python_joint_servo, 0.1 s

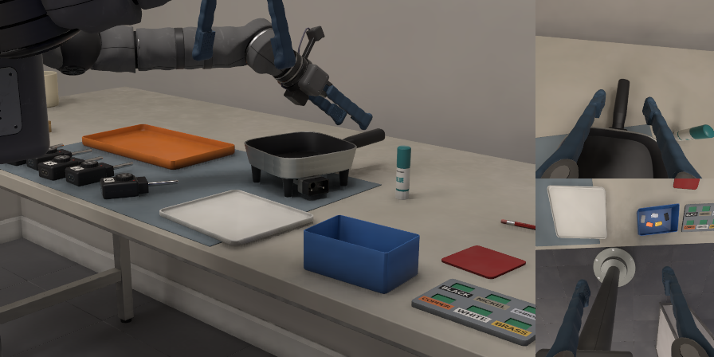R joints 107 38 -84 120 -111 119 -149, 399 -115 306, 0 0 -100, 21 -98 0, 124. L joints 67 16 -65 52 -153 48 21, 867 125 117, 77 -17 -61, -16 -98 7, 66. Camera -271 -943 449, 63 73 -28, 76 -65 -1
right.servo_j([1.860, 0.655, -1.473, 2.088, -1.941, 2.085, -2.600])
right.gripper.move(0.124)
left.servo_j([1.166, 0.282, -1.131, 0.911, -2.678, 0.842, 0.370])
left.gripper.move(0.066)

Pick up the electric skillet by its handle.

left.servo_j([1.150, 0.241, -1.121, 0.821, -2.657, 0.775, 0.350])
